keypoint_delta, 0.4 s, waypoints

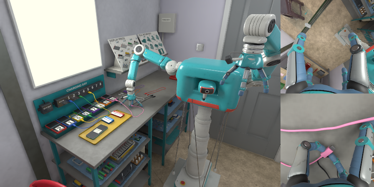R -90 741 1323, 0 100 0, 22 0 98, 16, tips 0 -15 112, 96 0 108, 0 15 111, -96 0 108. L 385 254 597, -1 100 0, -84 -1 55, 126, tips 0 73 123, 73 0 123, 0 -73 123, -73 0 123. Base. Camera 741, -1 42 91, 100 2 0

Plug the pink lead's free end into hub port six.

R500498500504500516496500484t500504498i500500500m500493497r502500502 L500500501500501500500500500m500500500 B500500501
